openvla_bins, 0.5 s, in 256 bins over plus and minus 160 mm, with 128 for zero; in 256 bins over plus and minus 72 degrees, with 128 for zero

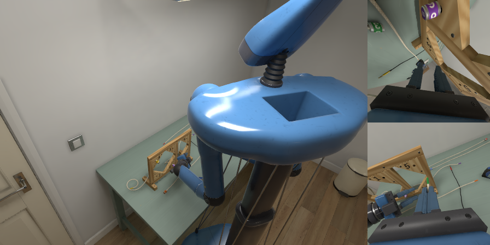R 145 153 1439, -64 2 77, 74 -26 62, 4. L 22 234 1487, 21 -18 96, -44 -89 -7, 30. Base. Camera 1215, 4 -80 -60

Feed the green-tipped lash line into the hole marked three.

166 46 105 124 135 145 0 128 128 128 128 128 128 82 128 128 128
